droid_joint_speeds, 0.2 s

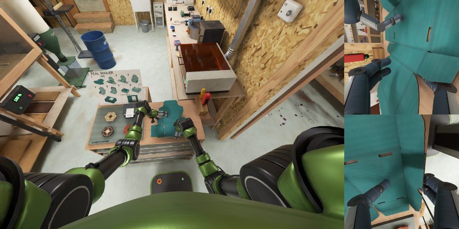R joints -17 -6 101 0 -61 -152, 451 -63 905, -12 27 -95, -99 7 15, 52, tips 0 -34 145, 12 36 146, -12 36 147. L joints -6 24 57 20 -80 -90, 594 6 923, -3 -86 -51, 4 51 -86, 48, tips 0 35 145, 12 -31 146, -12 -30 146. Torso joints 770. Base. Camera 99 -6 1761, 52 -5 -85, -9 -100 0

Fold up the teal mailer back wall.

[0.00, 0.00, 0.00, 0.00, 0.00, 0.00, 0.49, 0.000, -0.007, -0.002, 0.000, 0.000, 0.000, 0.000, 0.000, 0.000, 0.01, -0.23, 0.29, 0.10, 0.41, -0.75, 0.85, 0.000, -0.030, -0.008, 0.000, 0.025, -0.007, 0.000, 0.023, -0.005, 0.000, 0.000, 0.000, 0.00]
